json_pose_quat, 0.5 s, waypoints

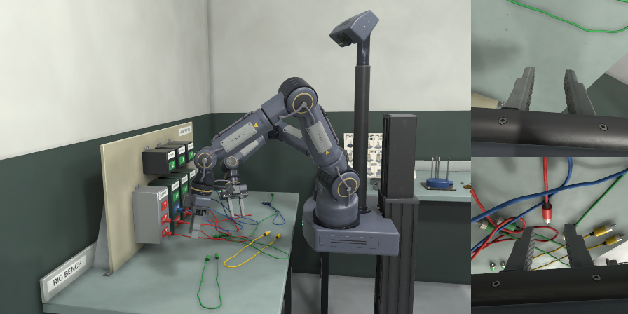R 448 -45 69, -23 44 -87, -89 -46 0, 34. L 488 427 163, 20 9 -98, -42 91 0, 34. Base. Camera 137 1500 574, 20 -97 -16, -98 -20 -2
{"right": {"position": [0.448, -0.045, 0.069], "rotation": [0.133, -0.825, 0.502, 0.221], "gripper": 0.034}, "left": {"position": [0.488, 0.427, 0.163], "rotation": [0.106, -0.213, 0.971, 0.022], "gripper": 0.034}, "base": [0.000, 0.000, 0.000]}

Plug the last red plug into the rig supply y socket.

{"right": {"position": [0.445, -0.034, 0.038], "gripper": 0.026}, "left": {"position": [0.488, 0.426, 0.164]}}
